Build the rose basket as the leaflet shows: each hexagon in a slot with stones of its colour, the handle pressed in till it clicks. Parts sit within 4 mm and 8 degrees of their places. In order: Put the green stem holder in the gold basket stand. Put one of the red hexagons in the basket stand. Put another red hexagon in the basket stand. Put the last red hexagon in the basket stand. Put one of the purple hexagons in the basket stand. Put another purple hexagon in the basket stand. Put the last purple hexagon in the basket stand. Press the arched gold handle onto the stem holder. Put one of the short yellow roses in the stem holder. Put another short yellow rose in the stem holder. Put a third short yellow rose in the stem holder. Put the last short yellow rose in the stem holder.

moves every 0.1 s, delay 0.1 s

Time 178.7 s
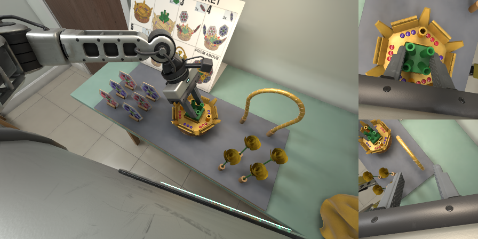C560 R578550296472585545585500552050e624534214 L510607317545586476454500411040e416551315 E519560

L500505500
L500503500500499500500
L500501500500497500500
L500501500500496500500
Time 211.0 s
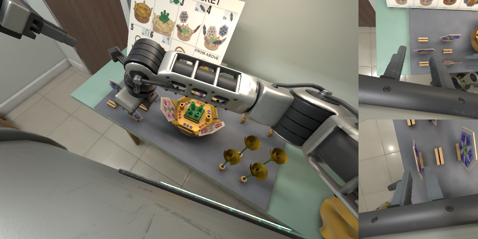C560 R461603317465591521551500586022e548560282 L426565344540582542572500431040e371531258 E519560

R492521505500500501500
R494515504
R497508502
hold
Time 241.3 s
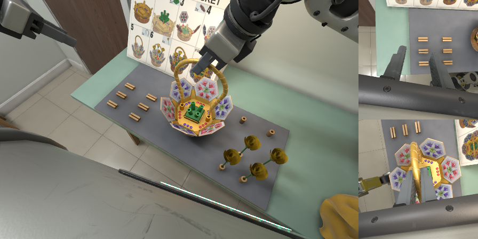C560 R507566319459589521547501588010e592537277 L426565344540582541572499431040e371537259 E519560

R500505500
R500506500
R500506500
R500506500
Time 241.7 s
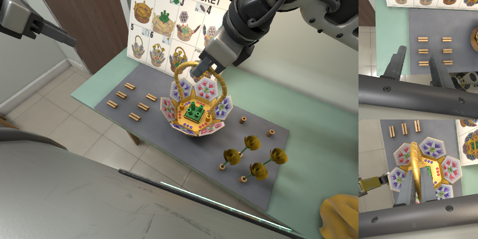C560 R507569319459589521547501588010e592538277 L426565344540582541572499431040e371537259 E519560

R500505500
R500505499
R500505500
R500506500
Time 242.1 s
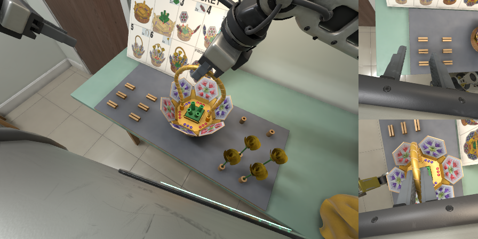C560 R507571319459589521547500588010e592539276 L426565344540582541572499431040e371537259 E519560

R500504500
hold
hold
R500504500
R500507500
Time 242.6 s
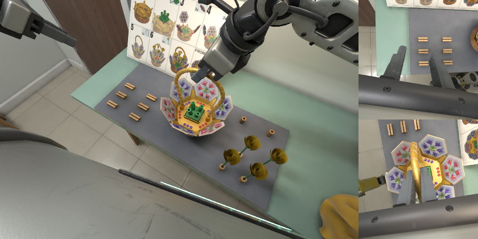C560 R507573319459589521547500588010e592540276 L426565344540582541572499431040e371537259 E519560

R500509500500499500500
R500512500
R500513500
hold
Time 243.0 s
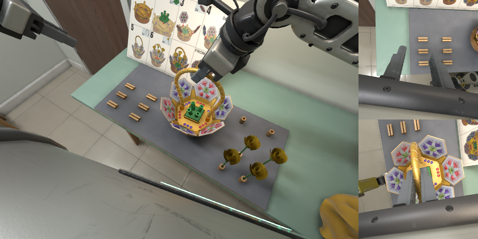C559 R506573320459588522547500588010e592540276 L426565344540582541572500431040e372537259 E519560

R500509499
R500506499
R500502500
R500499499
R500498499499500499500
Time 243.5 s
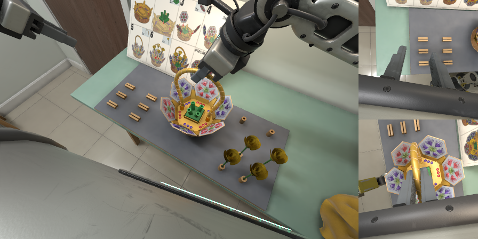C560 R506573319459589522547500588010e592540276 L426565344540582541572499431040e371537259 E519560

hold
hold
R500500500500500500500
L500500500
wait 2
R500500500500500500514
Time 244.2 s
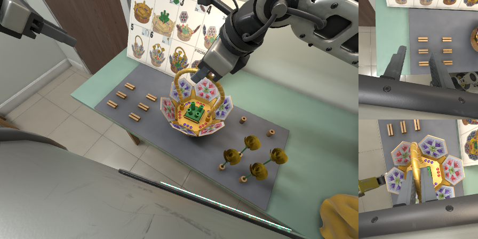C560 R506573319459589522547500588010e592540276 L426565344540582541572499431040e371537259 E519560

hold
hold
hold
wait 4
R503489498
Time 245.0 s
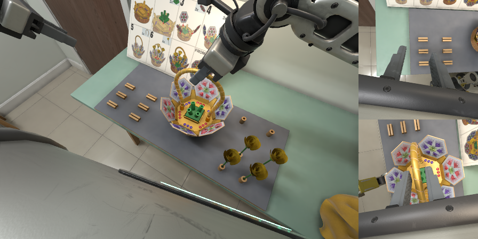C560 R506573319459589522547500588024e592540276 L426565344540582541572499431040e371537259 E519560

R506478496
R510474490500499499500
R514480482499497499527
R520494470499494499500
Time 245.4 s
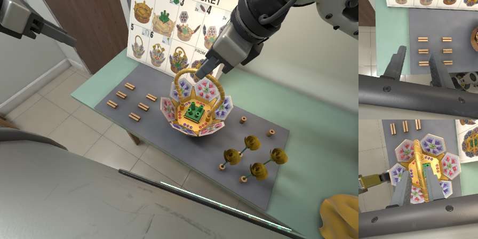C560 R511564315459589520545500589042e596535274 L426565344540582541572499431040e372537259 E519560

R524510459500492499500
R525520454500490499500
R523525454499489499500
R522529456499489499500
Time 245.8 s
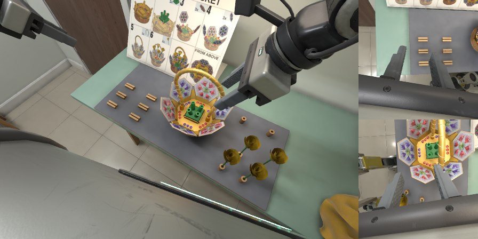C560 R521570296458590515532499595051e608540261 L426565344540582541572499431040e371537259 E519560

R521531458499489499500
R517531462499491499500
R513529468499492499500
R508524478499495499500
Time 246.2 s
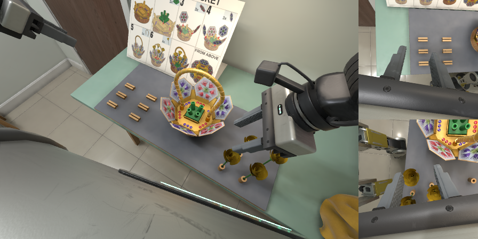C560 R528583280458590508519500598051e616545245 L426565344540582541572499431040e371537259 E519560

R504519487499497499500
R501510495
R500503499
R500500500500500500500
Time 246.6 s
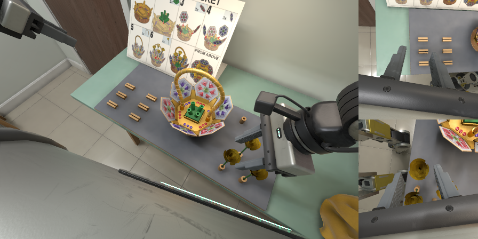C560 R529588276458591507516500599051e617547241 L426565344540582541572499431040e371537259 E519560

hold
R500502500
R498508501
R496515501
R494518501
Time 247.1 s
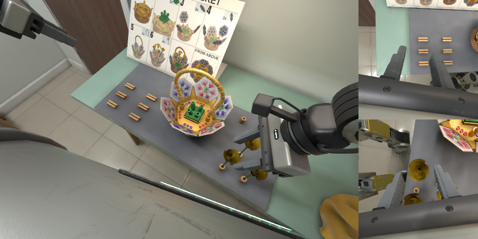C560 R529592277458591506516500599051e616549242 L426565344540582541572499431040e371537259 E519560

R494519501501500500500
R495517501
R496513500
R498507500
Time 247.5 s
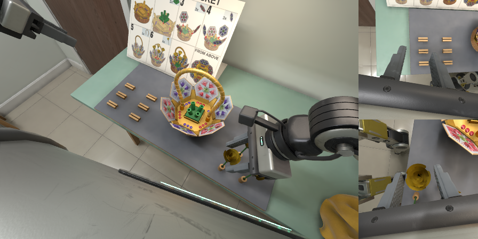C560 R526599277458591507516499599051e614553242 L426565344540582541572499431040e371537259 E519560

hold
R500500500
R500500500500500500460
R500500500500500500460
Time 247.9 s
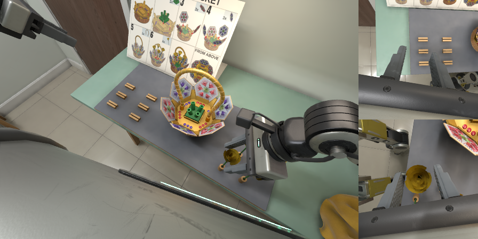C560 R526600277458591507516499599042e614554242 L426565344540582541572499431040e371537259 E519560

R500500500500500500460
R500500500500500500490
R500500500500500500490
R500500500500500500490
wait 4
R500491500
R500481500
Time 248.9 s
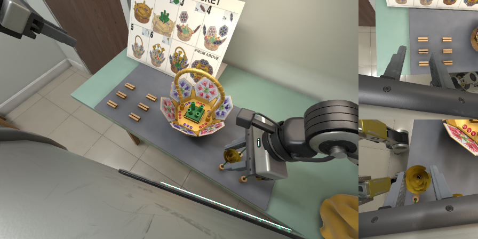C560 R526598277458591507516499599039e614553242 L426565344540582541572499431040e371537259 E519560

R500477500
R500476500e502486508
R499474501500501500500
R497472503500503499500
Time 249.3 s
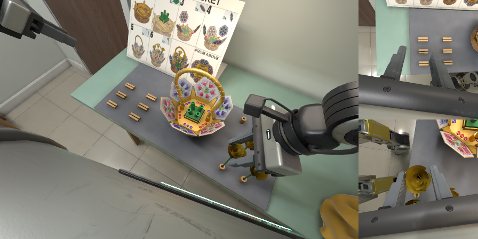C560 R526587277458591508517499599039e615547245 L426565344540582541572499431040e371537259 E519560

R489469508502507497500
R480466515503510496500
R471468521504513495500
R466473526505516494500
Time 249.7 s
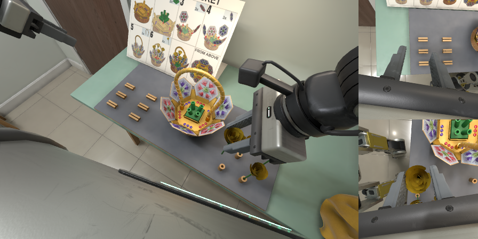C560 R518573283465592517530494595039e606541262 L426564344540582541573499431040e371537259 E519560

R465480528505517494500
R465485529505517494500
R466489531505517494500
R468493534505516494500
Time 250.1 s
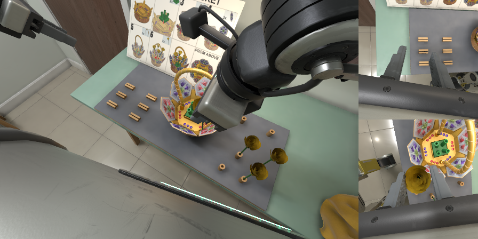C560 R503566296480593530552484584039e584532282 L426564344540582541573499431040e371537259 E519560

R472502538505516494500
R478512539506516495500
R489523533505514496500
R500530524504510496500
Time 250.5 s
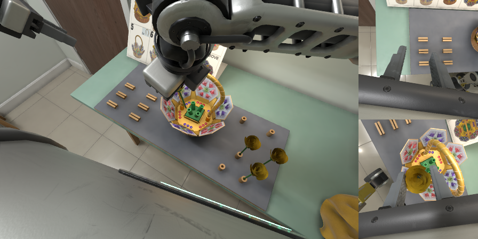C560 R494571311496592540568473568039e568529288 L426565344540582541573499431040e372537259 E519560

R506528514503507497500
R506522506502505499500
R503512502
hold
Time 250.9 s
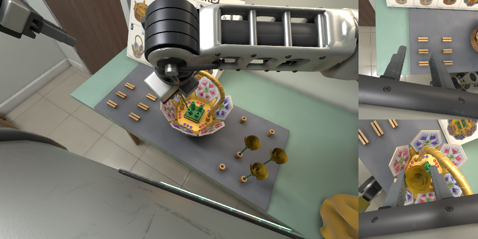C560 R496580315502591542572469562039e566533288 L426564344540582541572499431040e371537259 E519560

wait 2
R501501500
R502503500
R502505500
R502505501
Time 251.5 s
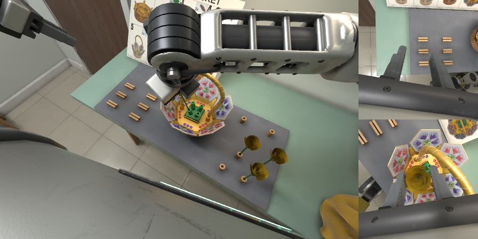C560 R496581315502591542572470562039e567534288 L426564344540582541572499431040e371537259 E519560

R502505501
R502506500
R502506500
R501505501
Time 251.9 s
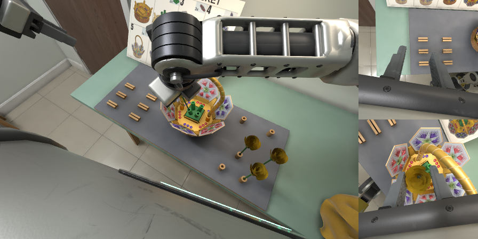C560 R497583315502591542572470562039e568535288 L426564344540582541572499431040e371537259 E519560

R501505501
R501505500
R502505500
R502505500
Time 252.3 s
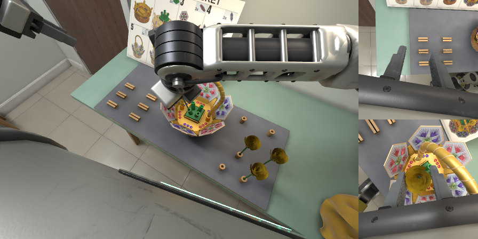C560 R497585315502591542572470562039e568536287 L426564344540582541572499431040e371537259 E519560

R502505501
R501505501
R501504501
hold
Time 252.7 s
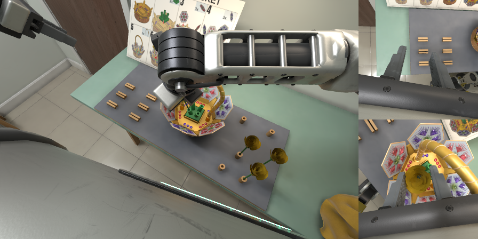C560 R498588316502591542572470562039e569537287 L426564344540582541572499431040e371537259 E519560

hold
R500500500500500500510
R500500500500500500508
hold
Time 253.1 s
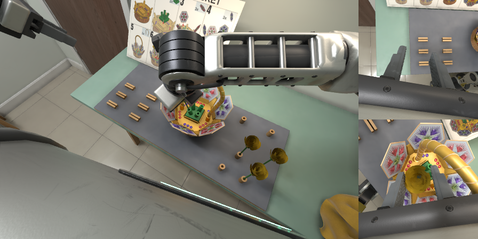C560 R498588316502591542572470562049e569537287 L426564344540582541572499431040e371537259 E519560

hold
hold
hold
R500491495
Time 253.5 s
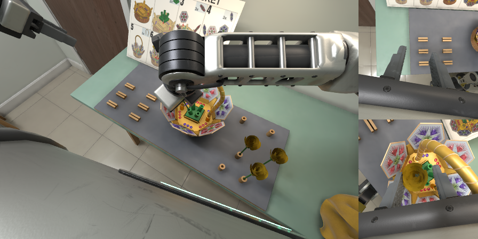C560 R498588316502591542572470562047e569537287 L426564344540582541572499431040e371537259 E519560

R499482491
R496477486
R493478480499499501504
R493483470498498503500
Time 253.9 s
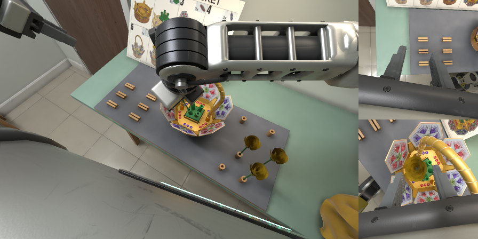C560 R497580311501591542572470562047e568533288 L426564344540582541572499431040e371537259 E519560

R497489463498498504500
R517497472498498506500
R538502487497497507500
R549505496496497507500
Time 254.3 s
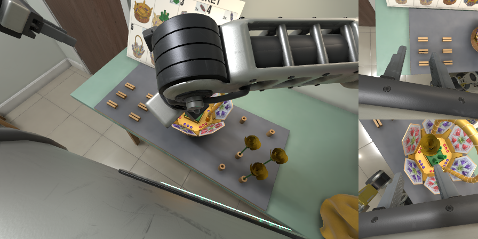C560 R501577299493592540572477565051e580535284 L426565344540582541572499431040e372537259 E519560

R549506497496497507500
R548507495497497507500
R548508491497497508500
R547510485497497507500
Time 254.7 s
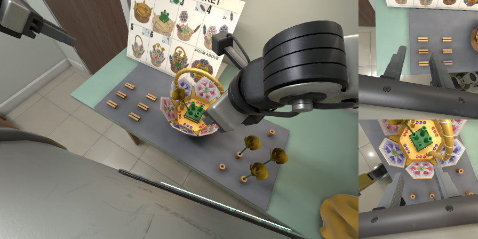C560 R522579297481592534571488570051e606539264 L426564344540582541572499431040e372537259 E519560

R544511480497497506500
R536512477498498505500
R528513478498499505500e521495446
R518514484498499503500
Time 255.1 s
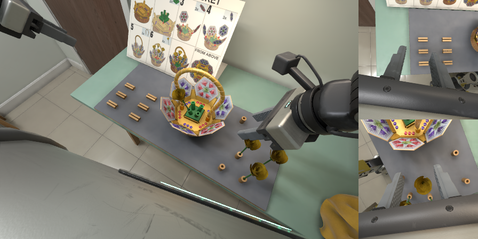C560 R539584288471591530569497573051e620539237 L426564344540582541572499431040e371537259 E519560

R510513490
R504508495
R502502499500500500500
hold
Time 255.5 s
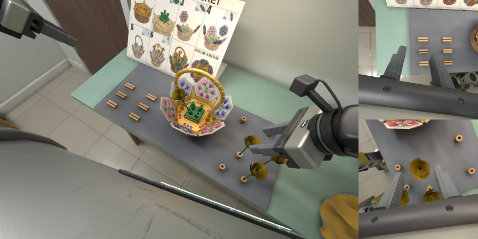C560 R543588284469591529568500573051e622539231 L426565344540582541572499431040e371537259 E519560

hold
hold
hold
R498508502
R496516504
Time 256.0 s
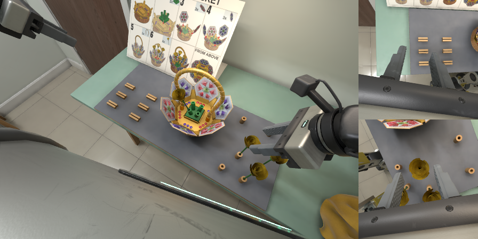C560 R543589285469591529568500573051e622540232 L426565344540582541572499431040e371537259 E519560

R495519504
R496519504
R497517503
R497513503
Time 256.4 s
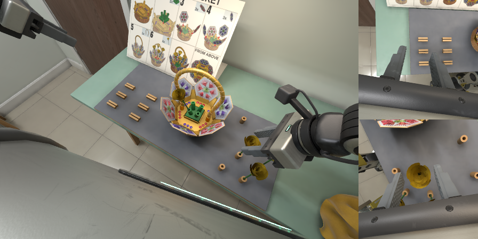C560 R541598286469591529568500573051e620544234 L426565344540582541572499431040e371537259 E519560

R498507502
hold
R500500499
R500500499500500500460
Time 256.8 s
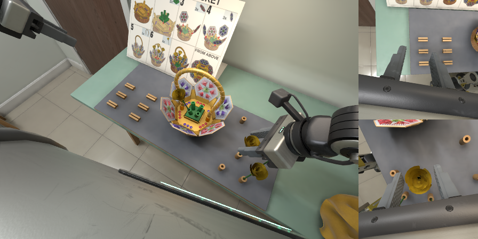C560 R541599287469591529568500573051e620546234 L426565344540582541572499431040e371537259 E519560

R500500500500500500460
R500500500500500500460
R500500500500500500490
R500500500500500500490
R500500500500500500490
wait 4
R500490500
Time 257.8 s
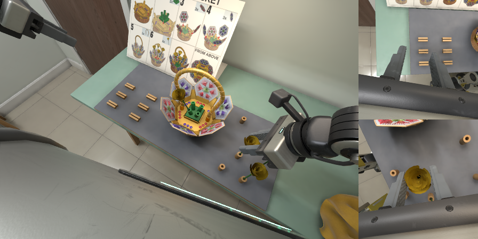C560 R541599287469591529568500573038e620546234 L426565344540582541572499431040e371537259 E519560

R500479500
R500475500
R500475500
R500475501
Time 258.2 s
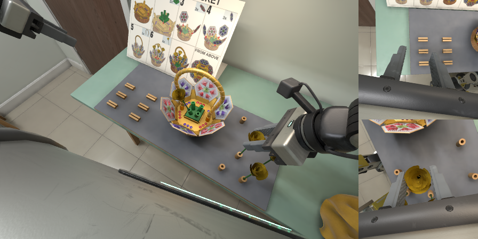C560 R541590287469591529568500573038e620542235 L426565344540582541572499431040e371537259 E519560

R500475500
R500475500e503484503
R500474500e501486504
R497470502501502501500e499488507
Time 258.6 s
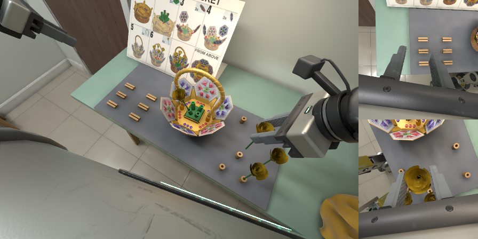C560 R541578287469591529568500573038e621536237 L426565344540582541572499431040e371537259 E519560

R493466504502505502500e498486512
R484462510503509502500e493482527
R473460516503512502500
R464463520504514503500
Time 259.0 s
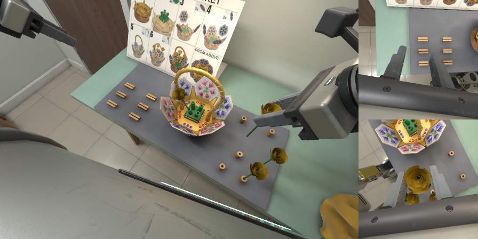C560 R534562291471588536577499564038e617528249 L426564344540582541573500431040e371537259 E519560

R459469523505515504500
R456475525506516504500
R455482525507516504500
R461496521507516504500
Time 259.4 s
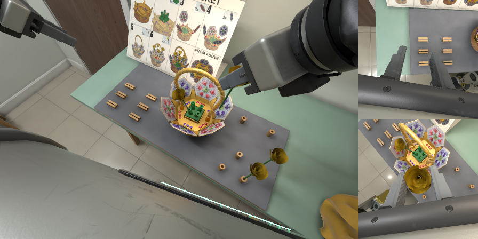C560 R515551301476584549589499545038e599520272 L426564344540582541573499431040e371537259 E519560

R471512516506516504500
R492531509506516504500
R510545502505515503500e501524502
R515549500504513503500e505529497 Le500501500
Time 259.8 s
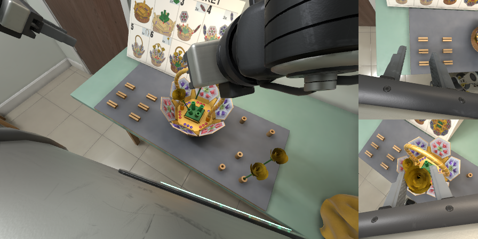C560 R510562305485578561597501523038e590524279 L426564344540582541572499431040e372537259 E519560

R510545503504511503500e502530498
R504536504503507502500e498524499
R501526504501504501500
R500513503500502500500
